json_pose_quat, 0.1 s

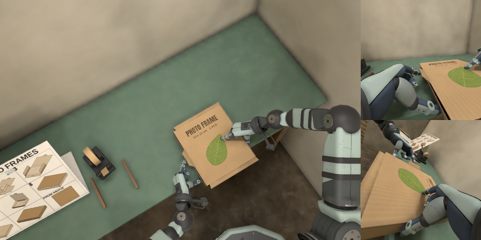R 488 -255 816, 1 25 -97, 72 67 18, 62, tips 13 -11 103, 13 91 103, 6 36 62, -8 34 55. L 502 -51 815, 20 -77 -60, -96 -5 -26, 58, tips 13 9 102, 15 -87 105, 5 -37 62, -8 -33 56. Base. Camera 263 91 2099, 31 -17 -93, -62 -78 -6
{"right": {"position": [0.488, -0.255, 0.816], "rotation": [0.045, -0.386, -0.914, -0.116], "gripper": 0.062, "thumb": [0.013, -0.011, 0.103], "index": [0.013, 0.091, 0.103], "middle": [0.006, 0.036, 0.062], "ring": [-0.008, 0.034, 0.055]}, "left": {"position": [0.502, -0.051, 0.815], "rotation": [0.211, 0.608, -0.657, 0.392], "gripper": 0.058, "thumb": [0.013, 0.009, 0.102], "index": [0.015, -0.087, 0.105], "middle": [0.005, -0.037, 0.062], "ring": [-0.008, -0.033, 0.056]}, "base": [0.000, 0.000, 0.000]}

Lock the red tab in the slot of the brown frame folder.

{"right": {"position": [0.487, -0.255, 0.812], "rotation": [0.050, -0.386, -0.915, -0.108], "gripper": 0.047, "thumb": [0.014, -0.008, 0.104], "index": [0.014, 0.091, 0.102]}, "left": {"position": [0.504, -0.049, 0.817], "rotation": [0.175, 0.636, -0.626, 0.417], "gripper": 0.056, "thumb": [0.015, 0.007, 0.102], "index": [0.015, -0.088, 0.104], "ring": [-0.008, -0.034, 0.055]}}
